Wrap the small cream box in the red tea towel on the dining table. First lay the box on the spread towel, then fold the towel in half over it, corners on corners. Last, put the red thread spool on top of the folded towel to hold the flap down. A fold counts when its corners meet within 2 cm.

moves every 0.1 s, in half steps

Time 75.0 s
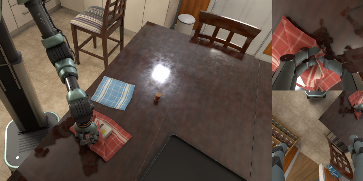C548 R398593308500600500594500534126t500425646i512574647m488574647e345556364 L476713360506600499400506499000t500507641i512495644m488495644e437655432

L536446514484470500500i500517491
L525466510490480500500m500517491
Lt500480488i500518491
hold
hold
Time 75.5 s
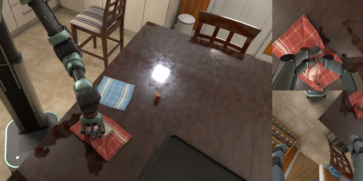C548 R398593308500600500594500534126t500425646i512574647m488574647e344556364 L481706361507600493401506484000t500506642i512495644m488495644e443654437

hold
Lt500479488
L509488505496494499500
L527474508490482500500
L543466511484472501500m500518491
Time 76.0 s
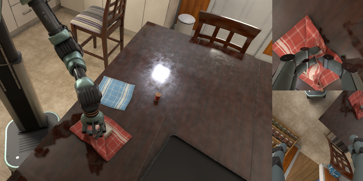C548 R398593308500600500594500534126t500425646i512574647m488574647e345556364 L483704362507599490402505478000t500506642i512494645m488495644e445653439

L550468514481468503500i500519490
L554478515481468505500t500479487
L555488513481470505500
L555498513481470505500
L554508515481470505500m500518490
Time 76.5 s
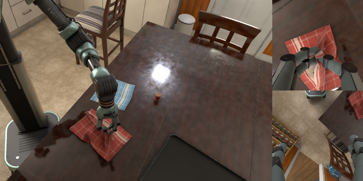C548 R398593308500600500594500534126t500425646i512574647m488574647e344556364 L498700364508597476412495452000t500506642i512494645m488495645e456648449

L551518512481470507500
L547528511481470507500
L541536510481472507500
L533542507480472509500
L526546504480472509500
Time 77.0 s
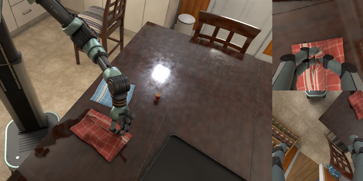C548 R398593308500600500594500534126t500425646i512574647m488574647e344556364 L510708366509592462428480433000t500506642i512494645m488495645e459645454

L514546502482474509500
L504546499483478507500
L498542498485480508500
L496530497489486506500t500482489i500516492m500516492
Lt500493496i500506497m500505497
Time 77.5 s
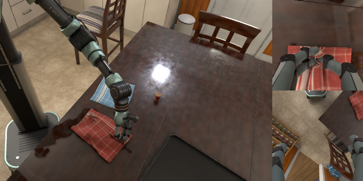C548 R398593308500600500594500534126t500425646i512574647m488574647e344556364 L512719366510587452444465425000t500506642i512494645m488495645e456647453

L498500500t500507502i500493501m500493501
Lt500512503i500489502m500488502
Lt500514504i500487502m500487502
Lt500509502i500491501m500491501
Lt500503501i500497501m500497501
